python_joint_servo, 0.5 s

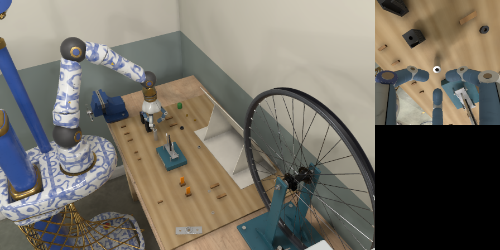R joints -45 22 -43 118 20 47 49, 442 56 117, 0 -1 -100, 51 -86 0, 33, tips 0 -25 133, 21 12 133, -21 13 132. Torso joints 581. Base. Camera 127 -1099 1140, 29 69 -66, 90 -42 -4
arm.servo_j([-0.793, 0.388, -0.756, 2.061, 0.351, 0.828, 0.863])
arm.gripper.move(0.033)
arm.move_thumb(0.000, -0.025, 0.133)
arm.move_index(0.021, 0.012, 0.133)
arm.move_middle(-0.021, 0.013, 0.132)
torso.move(0.581)
base.move(0.000, 0.000, 0.000)

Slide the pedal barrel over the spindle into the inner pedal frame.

arm.servo_j([-0.764, 0.433, -0.724, 2.085, 0.402, 0.766, 0.833])
arm.move_index(0.022, 0.012, 0.133)
